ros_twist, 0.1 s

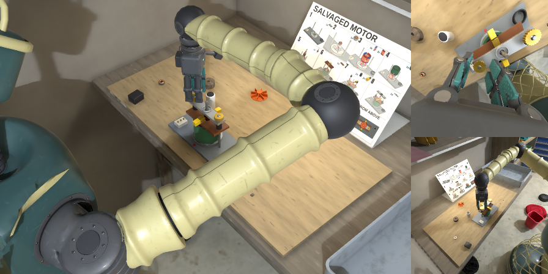R 668 -24 170, 0 -1 -100, -92 -39 0, 38. Base. Camera -227 -681 1068, 58 41 -70, 55 -83 -3

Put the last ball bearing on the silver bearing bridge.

twist: {linear: {x: 0.058, y: 0.095, z: 0.072}, angular: {x: 0.01, y: -0.01, z: 0.04}}
gripper: {position: 0.038}
cmd_vel: {linear: {x: 0.000, y: 0.000}, angular: {z: 0.00}}
